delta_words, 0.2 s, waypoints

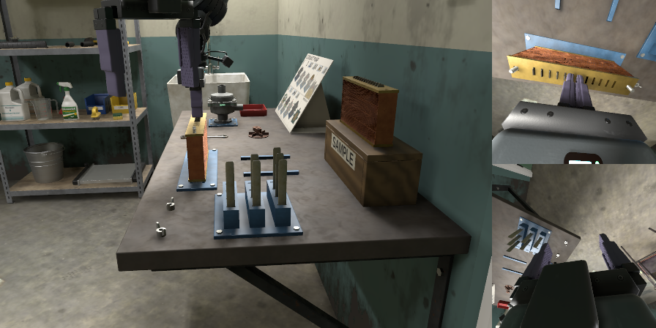R -114 60 496, 0 100 0, -73 0 -68, 94. L -136 211 1049, 0 100 0, 6 0 -100, 6. Base. Camera 374, -1 33 95, 100 2 0

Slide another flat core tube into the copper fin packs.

R right 0 L right 22 up 16 near 30 tipaway 0 open 9 B500500500
